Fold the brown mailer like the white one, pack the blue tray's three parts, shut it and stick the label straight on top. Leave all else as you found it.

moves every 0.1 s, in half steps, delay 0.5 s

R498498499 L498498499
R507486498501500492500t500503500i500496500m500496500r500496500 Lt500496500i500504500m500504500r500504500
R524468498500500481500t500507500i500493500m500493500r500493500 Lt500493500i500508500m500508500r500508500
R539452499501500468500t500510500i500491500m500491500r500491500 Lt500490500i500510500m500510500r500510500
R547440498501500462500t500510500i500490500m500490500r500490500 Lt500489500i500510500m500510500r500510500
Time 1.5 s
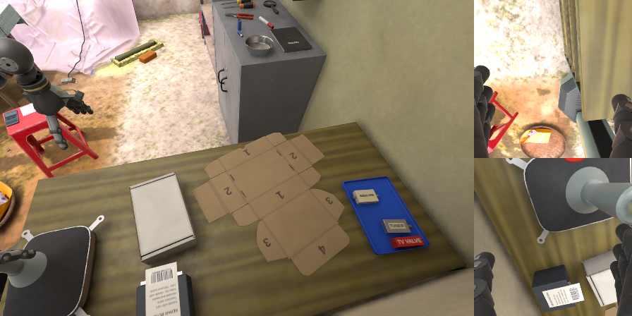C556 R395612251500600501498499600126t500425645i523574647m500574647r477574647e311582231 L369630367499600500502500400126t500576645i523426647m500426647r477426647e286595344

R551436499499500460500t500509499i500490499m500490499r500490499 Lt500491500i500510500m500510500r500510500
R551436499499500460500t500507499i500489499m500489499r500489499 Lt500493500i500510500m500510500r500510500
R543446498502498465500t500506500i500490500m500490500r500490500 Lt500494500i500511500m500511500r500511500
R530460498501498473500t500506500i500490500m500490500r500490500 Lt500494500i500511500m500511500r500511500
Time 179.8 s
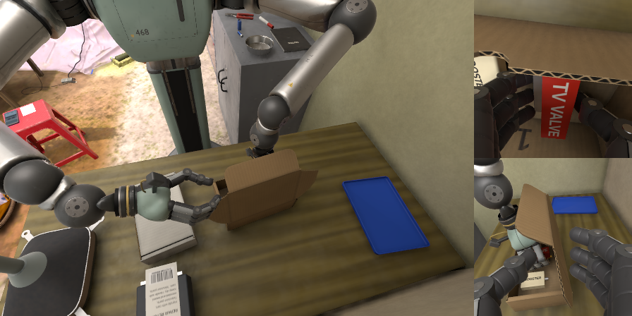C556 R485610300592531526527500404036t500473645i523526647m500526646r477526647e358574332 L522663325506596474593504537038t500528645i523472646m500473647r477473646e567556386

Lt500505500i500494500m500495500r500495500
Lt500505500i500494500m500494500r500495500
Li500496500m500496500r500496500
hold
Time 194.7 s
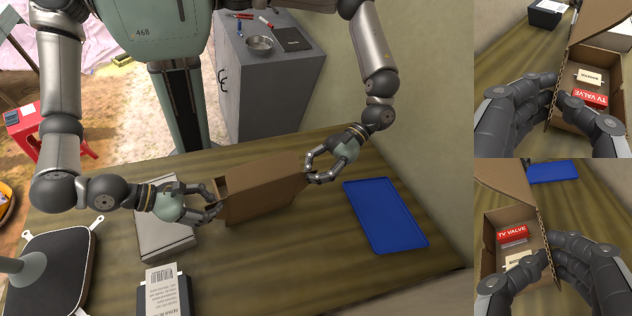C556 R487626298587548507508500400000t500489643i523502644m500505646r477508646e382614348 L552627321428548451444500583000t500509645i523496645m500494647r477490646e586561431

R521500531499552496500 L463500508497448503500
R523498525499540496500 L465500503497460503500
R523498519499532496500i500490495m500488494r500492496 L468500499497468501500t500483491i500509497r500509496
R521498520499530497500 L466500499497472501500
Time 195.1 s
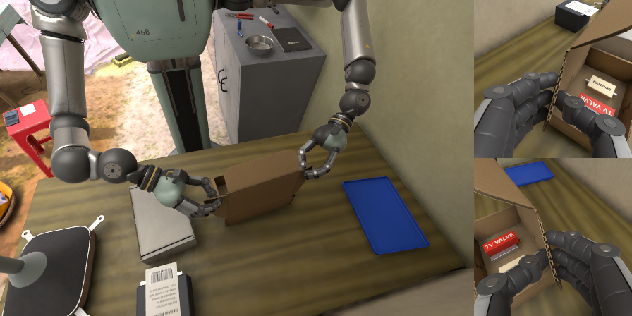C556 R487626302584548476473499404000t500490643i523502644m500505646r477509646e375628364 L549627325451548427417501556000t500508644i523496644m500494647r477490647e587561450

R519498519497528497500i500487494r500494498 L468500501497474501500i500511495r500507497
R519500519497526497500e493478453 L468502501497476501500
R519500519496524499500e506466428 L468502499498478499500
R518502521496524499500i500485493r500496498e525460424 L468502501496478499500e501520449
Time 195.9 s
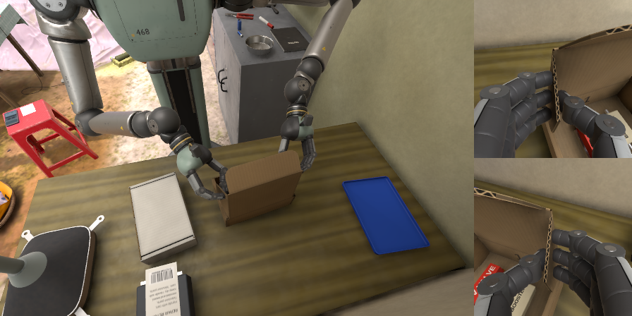C556 R491627308560545434426501433000t500490644i523506645m500505646r477505645e377635376 L543628327497544410400500503000t500508644i523492645m500493647r477494645e586563449

R498534535482502491500e498512516 L472532526480500495500
R495540532480500491500e489518526 L474538525479502495500
R496546530480498491500e482524540 L475544523479502495500e474576484
R498548529480496491500e482526546 L478546520479504495500e471576498
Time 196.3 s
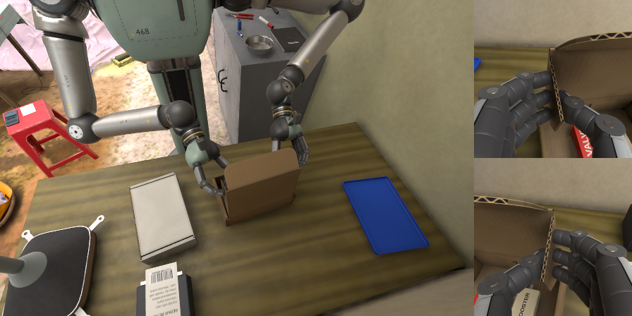C556 R492628311549539422415501447000t500489644i523507644m500505646r477504645e383628364 L540629329513539409401499485000t500509645i523491645m500493647r477494645e586569440

R498550529480496491500e485520542 L482548521479504495500e469572504
R498546525480496491500e490518539 L483544517480502495500e468564508
R498538518486498493500e494514534 L485536512485502495500e472552513
R501528515492498497500e498510525 L487526508491504497500e481536517
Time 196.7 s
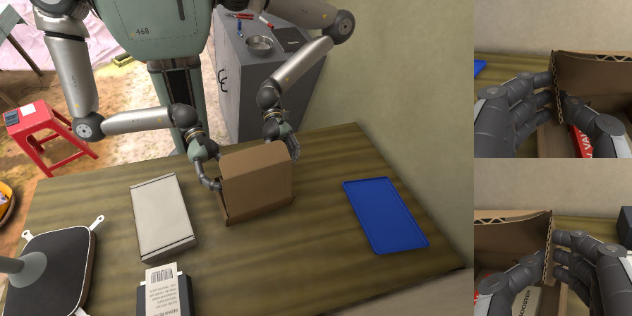C556 R490633317548523415413501451000t500490644i523507644m500506646r477505645e383631368 L537634335518523404402499481000t500509645i523492644m500493647r477494645e582583432

Ri500493500r500492496e498504512 L488514504i500507499r500508496
R503510510501496503500
hold
hold
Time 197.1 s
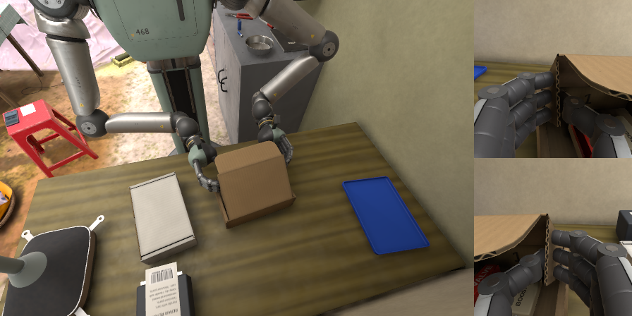C556 R488641321549504413413500451000t500490644i523506643m500506646r477505645e379635377 L536642339519504402402499481000t500509645i523493643m500493647r477493645e576598433

R500502506t500512494i500495499m500493497r500494497 L491504501t500486493i500505500m500510496r500506497
R496496505t500504498i500498500m500498499r500498499 L493500502t500496498i500502500m500503499r500502499e504496512
R496492505t500499500i500501500m500501500r500501500 L496498501t500501500i500499500m500499500r500499500e504496518
R496492505 L496496501e504496514
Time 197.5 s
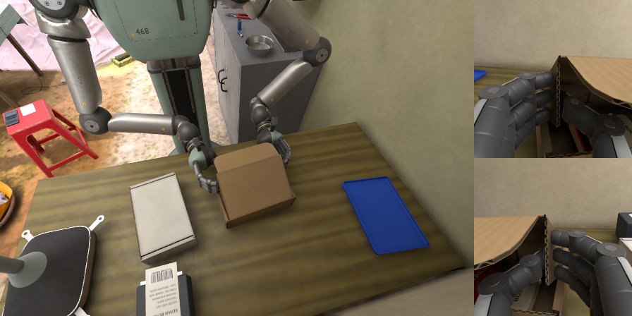C556 R487643322549498413413500451000t500490644i523505643m500506646r477506645e379637381 L536644340518498402402500482000t500509645i523493643m500493647r477493645e573603435

Rt500499500i500501500m500501500r500500499 Li500499500m500499500r500499500
Ri500501500r500500499 L495498502t500501499i500499500r500499499
R495494509t500497499i500504500m500503499r500503499 L492498510t500503499i500497500m500497499r500497499
R491494520t500493500i500510502m500509500r500510501 L489498519t500508500i500490502m500491499r500492500e496506518
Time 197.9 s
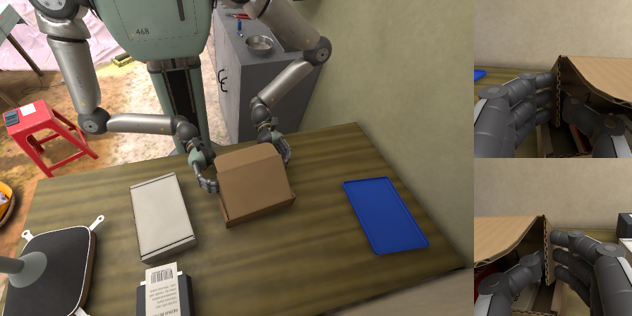C556 R487643322550499413413500450000t500489644i523505643m500506646r477506646e378637380 L536644340518498402402500482000t500509645i523493643m500492647r477493645e574602436

R484496539t500489501i500516503m500513500r500514501e487510536 L485496537t500511500i500486502m500489498r500487500e494510536
R480494550t500487501i500516502m500514500r500514501e485514550 L482494551t500512500i500485502m500489499r500486501e492510546
R482494546m500510500e486510540 L482492546t500513500i500486501m500488500r500488501e492508542
R487496531i500505500m500506500r500505500e491506531 L487494531t500513501i500487501m500488501r500489501e493508532
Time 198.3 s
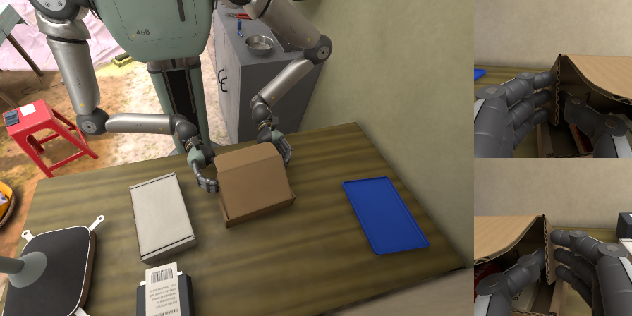C556 R487643323550500414414500450003t500488644i523507644m500508647r477508646e377637380 L536644340517500402402500483003t500511645i523491644m500490648r477491646e574602438

R493498514 L493498514t500511501i500489501m500490501r500491501
Lt500507500m500494500
Li500498500
Li500501500r500499500
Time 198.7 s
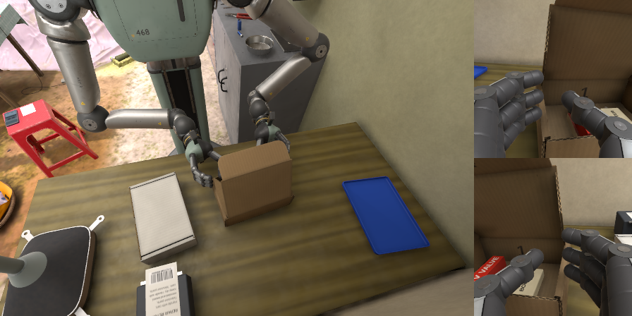C556 R484642330550500414414500450024t500478645i523521646m500520646r477521646e375638386 L533644347517500401401500483022t500520645i523479646m500480646r477479646e573603445

R497496503499498502500 L503496503500502500500t500501500i500502500m500499500
R497478509504480514500 L530494513511514500500e537432528
R497460514505462527500 L557492520522528499500e562364545
R500444513504452535500 L568492518526536499500
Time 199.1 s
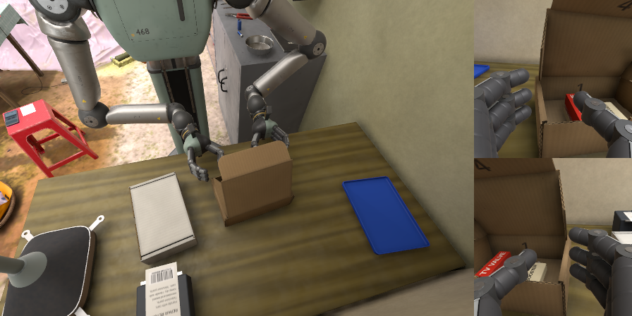C556 R482641334550500414414500450035t500473645i523526646m500526647r477526646e373639390 L532643352517500401401500483047t500533645i523465647m500468647r477468647e572604449

R502436511504448535500 L567496509526536499500
R504434508503448533500 L564498499527532497500
R505444504503454529500 L550500486520524497500
R504450501501460526500 L537504473515520495500
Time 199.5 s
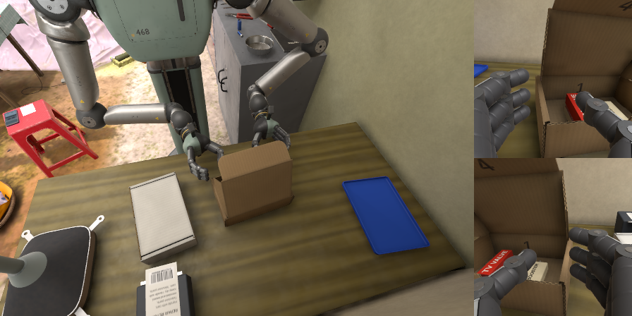C556 R483638335558505419419495442036t500473645i523526646m500526647r477526646e365636383 L536643353510505401401501490049t500534645i523466647m500467647r477467647e579590454

R504454501500464523500e475386408 L529506466513518494500
R504454501501466522500e494386415 L530504464511516493500
R506452500503464522500e511384421 L529506455511518493500
R511446498505458527500 L525508441513520492500
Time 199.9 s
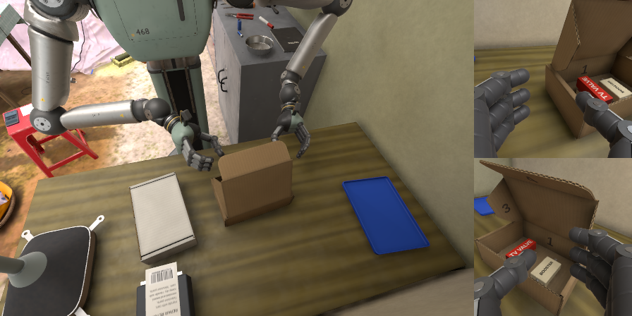C556 R484627337578522442445481419036t500472645i523526646m500526647r477526646e352622367 L548642354488522403401502512049t500534645i523467647m500467647r477467647e585567459

R513438494505452534500 L523510428514522490500
R520440492504450535500 L522514419514524490500
R546446484505452540500 L519520398519530488500
R573458475506456544500 L511524383522534485500
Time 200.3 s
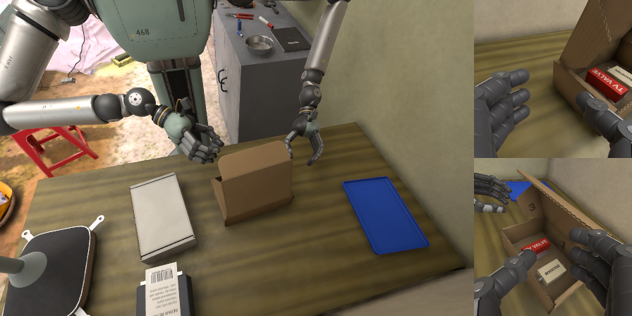C556 R486616339586538467477472407036t500472645i523526646m500526647r477526646e347593344 L557644346475533409404504528049t500534645i523467647m500467647r477467647e585562458

R592474467504462542500e673398466 L493522381522534485500e482558354
R600490463504470537500e679398491 L471522390524534485500e469532334
R592500467503476533500e669402515 L448520412522534485500
R580502471503478529500e664406539 L428518434520532486500
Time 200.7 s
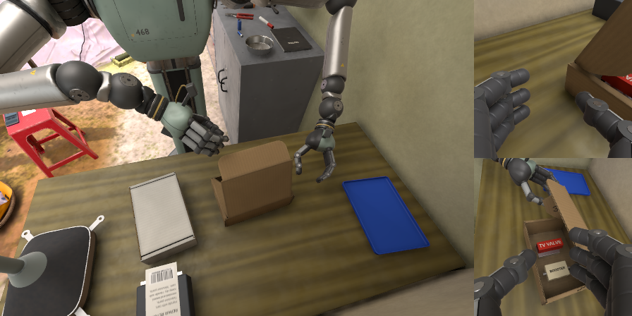C556 R490606338583556494511472405036t500472645i523526646m500526647r477526646e355575333 L561647331464542417410506542049t500534645i523467647m500467647r477467647e585568452

R564510476500480523500e653428554 L417520454520530486500
R550518479500482519500 L410522466518528485500
R536526483501486515500 L423520479515522488500
R523520489501490509500 L456512493509512493500
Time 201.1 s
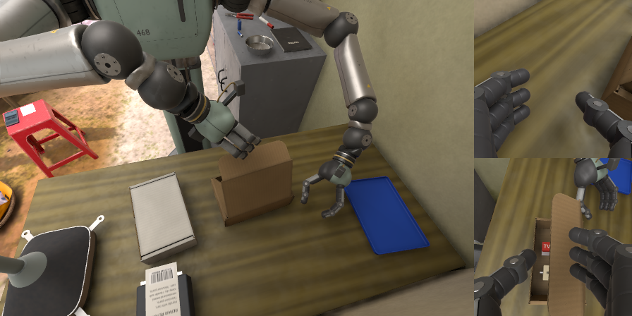C556 R508602332560578517545485412036t500472645i523526646m500526647r477526646e390553326 L560653306449558436424506565050t500534645i523467647m500467647r477467647e582581423

R512510496499494504500 L481504500503506497500
hold
L495498502
R495498502500500500500
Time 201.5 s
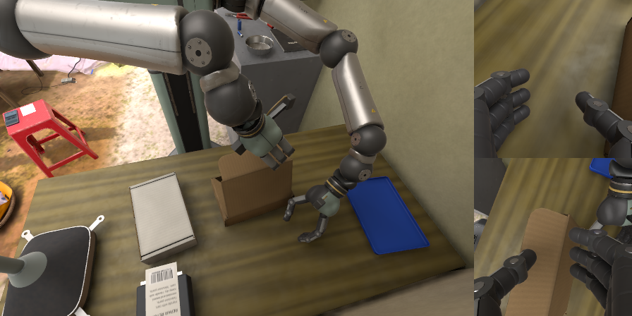C556 R523605326540588527561497421036t500472645i523526646m500526647r477526646e423537336 L543658295443571458442502582050t500534645i523467647m500467647r477467647e571579396

hold
R497500503
R497500503
R495500502 L498496506
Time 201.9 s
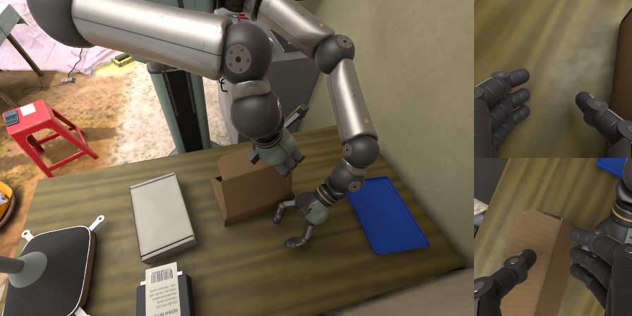C556 R527608325534589529565500424036t500472645i523526646m500526647r477526646e434537343 L538661293443574465448500585050t500534645i523467647m500467647r477467647e567579390

R494508506 L494496511
R494518511 L492496516501500498500
R493524519 L492498516
R490524522 L493498514
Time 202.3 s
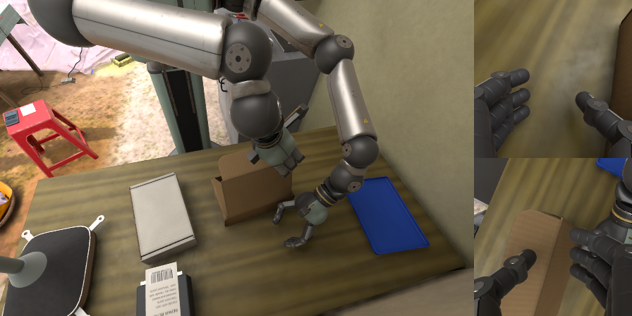C556 R527608325534589529565500424036t500472645i523526646m500526647r477526646e435537343 L537661293443574465447500585050t500534645i523467647m500467647r477467647e566579390

R488524528
R486526529
R487528530496502499500
R488532528494502498500
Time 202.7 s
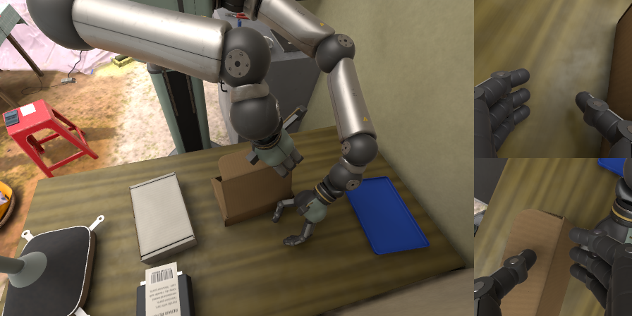C556 R527610325534589529565500424036t500472645i523526646m500526647r477526646e434539342 L537661295443574465447500585050t500534645i523467647m500467647r477467647e568579392

R489534526491500497500
R489538524487498495500t500498501
R491538518481500493500t500498501
R492542516481500493500t500498501i500500501
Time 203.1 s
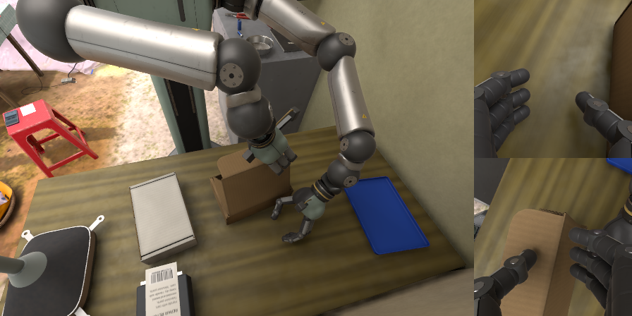C556 R525615330534589529565500424035t500473645i523526646m500526647r477526646e429542338 L536661297443575465447500585050t500534645i523467647m500467647r477467647e569579394

R493536513483500494500
R495526507487500495500
R496510505492500497500
Lt500501500
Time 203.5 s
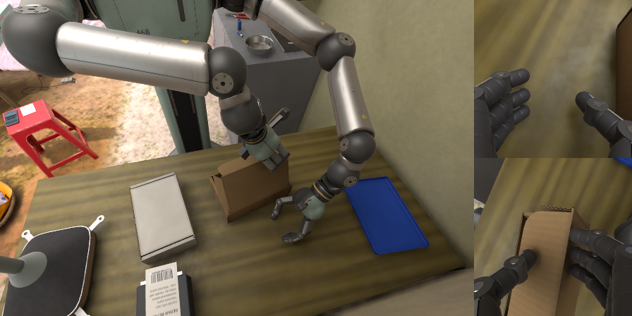C556 R523621335537590523565493424035t500473645i523526646m500526646r477526646e423546335 L536661297443574465447500585050t500534645i523467647m500467647r477467647e569579394

Rt500503499
Rt500504499
R496502499498500499500t500505499
R496510501492500497500t500505499e498498499 Lt500502500
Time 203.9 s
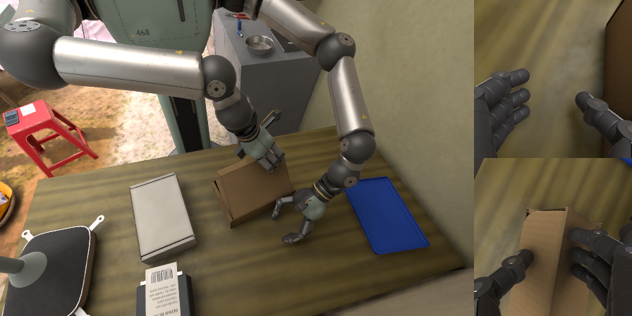C556 R523628337541590512564481426040t500469646i523526647m500526647r477527646e419550332 L536661296443574465447500585049t500534645i523467647m500467647r477467647e569579393

R494520504487498495500t500506499
R492526506480498495500r500499501
R491534507477498494500r500499501
R493536508474498491500t500507498
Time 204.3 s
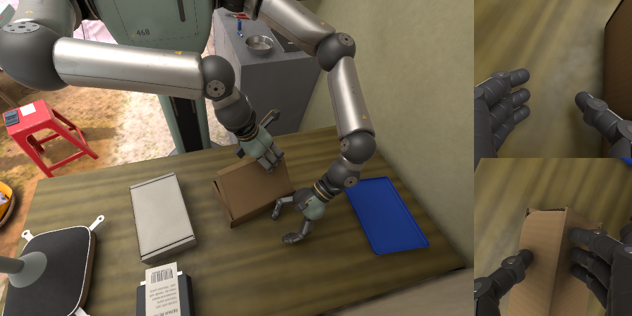C556 R522629338541590511564480426039t500469646i523526647m500526646r477527646e419550332 L536661296443574465448500585049t500534645i523467647m500467647r477467647e569579393

R492538510472498488500 Lt500503500
R492538512470498487500t500508498m500500501
R492536512472496490500t500508498 Lt500503499
R492526510477498492500t500509498e506510500
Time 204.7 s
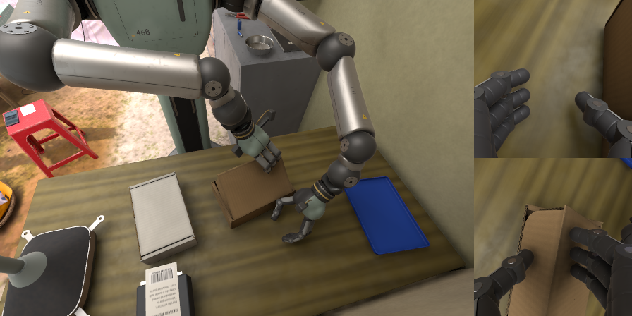C556 R522633339544590502564470429039t500470645i523526647m500526646r477526646e417550332 L536661296443574465448500585049t500534645i523467647m500467647r477467647e569579393

R495518507483498494500
R497510503t500509498 Lt500503500
Ri500498499m500499500 Lt500503500
Rt500509498
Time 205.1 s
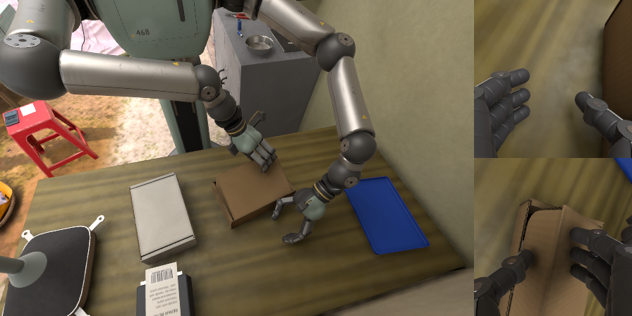C556 R520640342552584484562450439038t500470645i523526647m500526647r477526646e415554331 L536661296443574465448500585049t500534645i523467647m500467647r477467647e569579393

Lt500503500
hold
R501500496507494505500m500498499
R503498497514488507500i500497499
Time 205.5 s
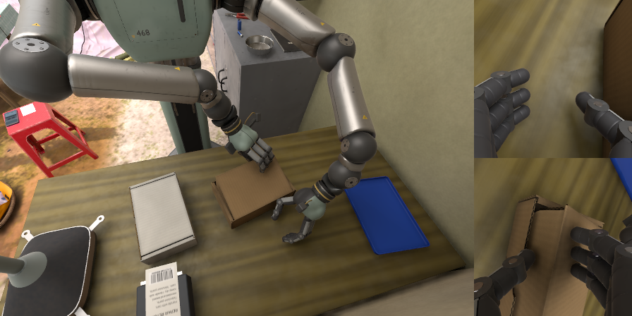C556 R520643343555580477560442445038t500471645i523527647m500527647r477526647e416556331 L537661296443574465448500585050t500535645i523467647m500467647r477467647e569579393

R506500496522486510500m500498499
R505504498527488514500t500509498i500498500
R503506499531494515500i500500501
R500510500533498516500m500499500r500496500
R500512500533498516500m500500501e524504511
R498512499532498518500m500501501e531506515
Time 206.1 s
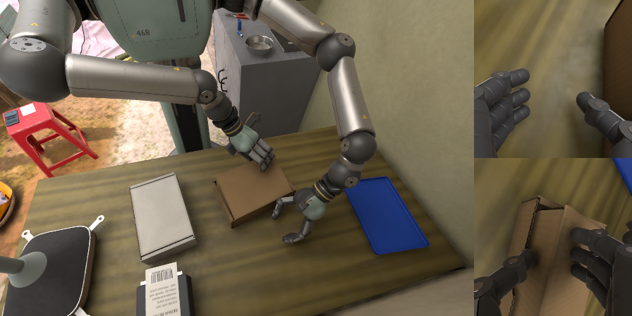C556 R520642343554583485565448444037t500472645i523526646m500526646r477527647e415555330 L537661296443574465448500585050t500535645i523467647m500467647r477467647e569579393

R497512501532500518500r500495500e535514516 Lt500501501
R497514503531500515500t500506498e535514516
R496510505526500511500t500498500r500496500e531514513 Lt500499500
R494508504518500509500t500494502 Lt500498500
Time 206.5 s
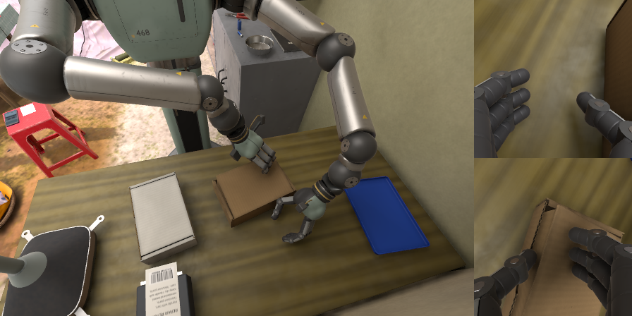C556 R521643344546589502571465438034t500473645i523526647m500525646r477528647e416557331 L537661296443574465448500585051t500536645i523467647m500467647r477467647e569579393

Rt500493502
Rt500495501r500500501
R492512504503500503500r500500502
Rr500501502
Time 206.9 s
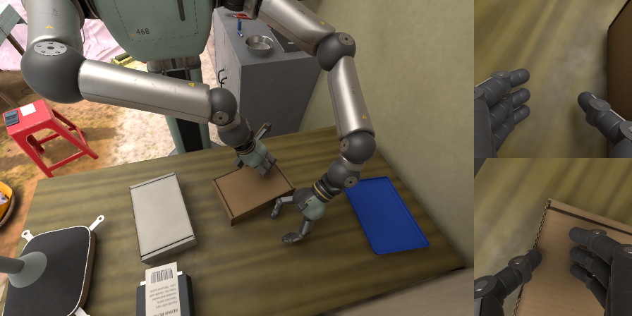C556 R521646344536590523574488433029t500479643i523526647m500526647r477525646e422558334 L536661297443574465448500585052t500537645i523467647m500467647r477467647e569579393

R495510502t500498500i500501500m500501500r500502502 L497496501
R495500502t500495500i500505500m500505500r500507502 L499490502
R495486502t500494500i500506500m500506500r500510502 L502480501
R491466497499502502500r500511502 L506458500
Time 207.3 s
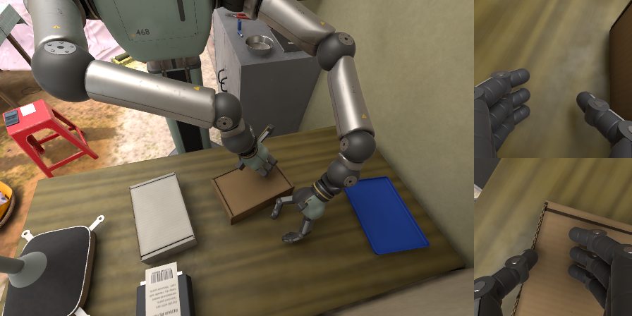C556 R521646344533590529574494433035t500473645i523526647m500526647r477524645e424559335 L536661297443574465447500585051t500535645i523467647m500467647r477467647e569579393

R482450485497504503500r500505500 L510434501499502497500
R460452458490512505500r500500499 L511422510495510490500
R437466433483518507500 L510428525493522478500
R420476415480522510500e445462481 L511442542490534467500e519440511
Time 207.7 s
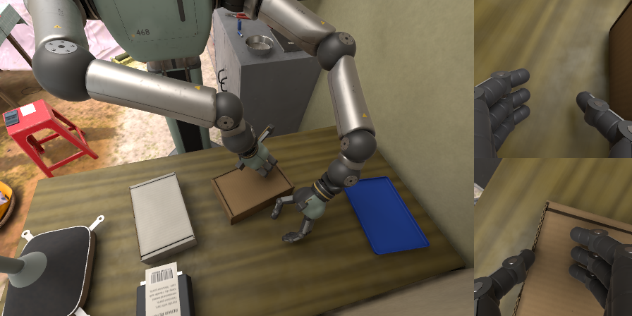C556 R520645345532590530574496433041t500470645i523528647m500528647r477526647e425558335 L536660297443575465447500585050t500535645i523467647m500467647r477467647e569579394

R412486406477526511500e444464485 L512454555487546459500e519444517
R410492407475526510500e440472485 L516468563488552456500e515452518
R407498410474526508500e439482487 L517476567491554454500
R405500407474526508500e440488490 L515482571494556456500
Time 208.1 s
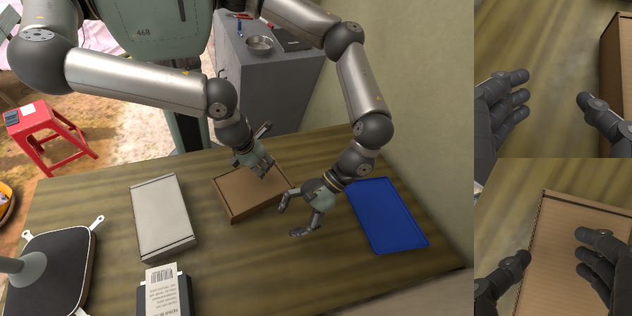C556 R515637338531592522570494428048t500467645i523532647m500532647r477533647e420553333 L539646298446577466452505588050t500535645i523467647m500467647r477467647e572573396

R405500407475526506500e443490493 L513486570498558459500
R405500407473526505500e443492495 L513490570501560460500
R405500407473528503500e446496496 L513492572505562461500e499458502
R405502407473526503500e450500497 L513494572508562465500e494442498
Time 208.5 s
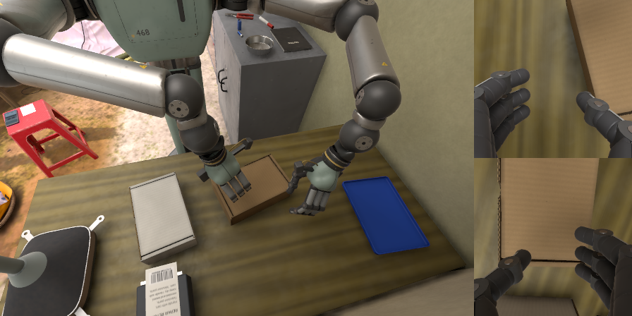C556 R496634317527596500556485418048t500467645i523532647m500532647r477532647e407546329 L543638310461589475489523597050t500535645i523467647m500467647r477467647e577562401

R409504411474526501500e454504499 L513494570510560465500e489436494
R418508420475522500500e460510499 L510494569513560469500e485438488
R431512431477520500500e468514499 L508494568517558470500e486454486
R456512457485512501500 L506496555514546477500e486464486
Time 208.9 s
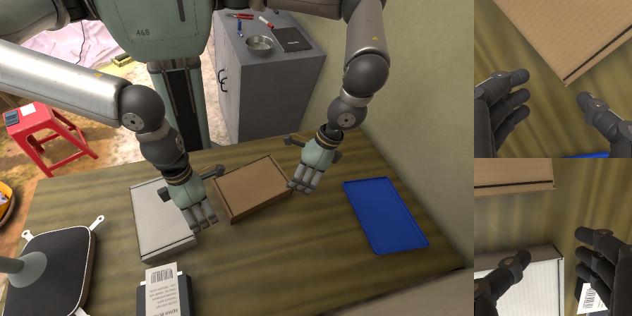C556 R476635295521595477540470413048t500467645i523532647m500532647r477532647e393543327 L547635325482597486539520590050t500535645i523467647m500467647r477467647e579554405

R479506482494506500500 L503498539512532485500e486468486
R494500494 L503496522507516492500e489480488
hold
hold
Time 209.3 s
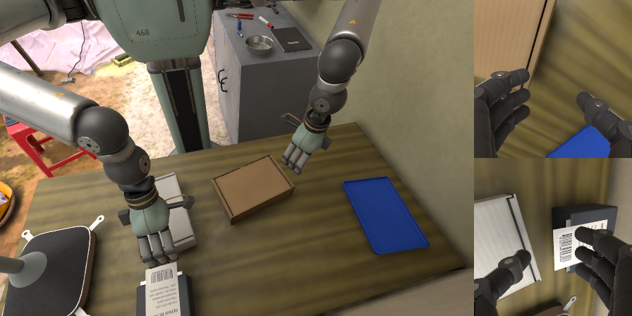C556 R457636276514589456524454414048t500467645i523532647m500532647r477532647e382543327 L550635341503600497578500563050t500535645i523467647m500467647r477467647e578541406

L497500501500500500500
R499500502
R501508496502500501500
R504518489504500501500
